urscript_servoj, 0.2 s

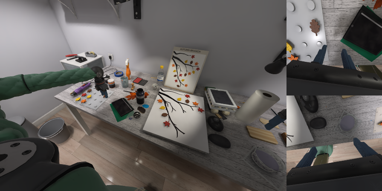R joints 125 83 -117 133 98 -93 49, 523 -423 1041, 0 0 -100, 0 -100 0, 110. L joints 61 83 -71 114 83 -81 12, 612 555 854, 0 -1 -100, -32 -95 1, 45. Torso joints 631. Base. Head 21 41. Camera 137 31 1398, 71 27 -66, 35 -93 0
servoj([2.1838, 1.4462, -2.0507, 2.3169, 1.7054, -1.6152, 0.8591]) # right
rq_move(0) # right
servoj([1.0596, 1.4510, -1.2459, 1.9855, 1.4455, -1.4194, 0.2093]) # left
rq_move(152) # left
set_torso([0.631])
set_base([0.000, 0.000, 0.0000])
set_head([0.3626, 0.7100])

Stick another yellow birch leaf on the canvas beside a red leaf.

servoj([1.0383, 1.4877, -1.2368, 1.9123, 1.4624, -1.3987, 0.1811]) # left
set_base([0.000, 0.000, 0.0002])
